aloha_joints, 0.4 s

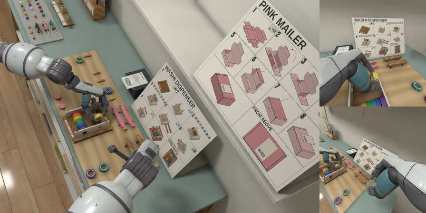R joints 110 68 -86 95 104 -53 5, 754 -345 295, -12 29 -95, 92 40 0, 26, tips 21 35 153, 30 81 155, 6 81 155. L joints 66 36 -54 104 40 -56 67, 755 8 104, 0 -54 -84, -100 0 1, 19, tips 22 -32 153, 22 -86 155, 9 -56 78. Torso joints 476. Base. Camera 403 -839 1388, 39 48 -79, 88 -45 16
[1.156, 0.636, -0.949, 1.816, 0.698, -0.970, 1.173, 0.16, 0.022, -0.032, 0.153, 0.022, -0.086, 0.155, 0.009, -0.056, 0.078, 1.924, 1.187, -1.504, 1.656, 1.824, -0.922, 0.079, 0.22, 0.021, 0.035, 0.153, 0.030, 0.081, 0.155, 0.006, 0.081, 0.155, 0.476, 0.000, 0.000, 0.000]

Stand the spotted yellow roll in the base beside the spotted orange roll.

[1.129, 0.638, -0.935, 1.813, 0.692, -0.931, 1.190, 0.03, 0.023, -0.044, 0.151, 0.024, -0.073, 0.152, 0.009, -0.056, 0.078, 1.924, 1.186, -1.505, 1.656, 1.824, -0.922, 0.079, 0.22, 0.021, 0.035, 0.153, 0.030, 0.081, 0.155, 0.006, 0.082, 0.155, 0.476, 0.000, 0.000, 0.000]
